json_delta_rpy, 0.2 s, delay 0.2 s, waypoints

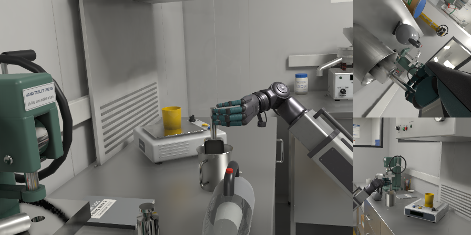R 439 -386 1062, 85 -52 -6, 52 85 -11, 12, tips 16 34 122, 22 61 122, 4 61 123, -13 59 118, -28 58 108. Camera 1062 493 1315, -48 -85 -22, -86 50 -6

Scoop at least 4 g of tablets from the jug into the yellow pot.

{"arm": {"position": {"x": 18.2, "y": 25.0, "z": -42.5}, "rotation": {"roll": -12.2, "pitch": 9.3, "yaw": -4.0}, "grip": 0.01, "thumb": {"thumb_x": -1.6, "thumb_y": 19.1, "thumb_z": -8.0}, "index": {"index_x": -0.9, "index_y": -10.6, "index_z": -3.1}, "middle": {"middle_x": 0.3, "middle_y": -5.6, "middle_z": -2.2}, "ring": {"ring_x": 1.1, "ring_y": -4.4, "ring_z": -1.0}, "little": {"little_x": 0.1, "little_y": 0.0, "little_z": 0.0}}}
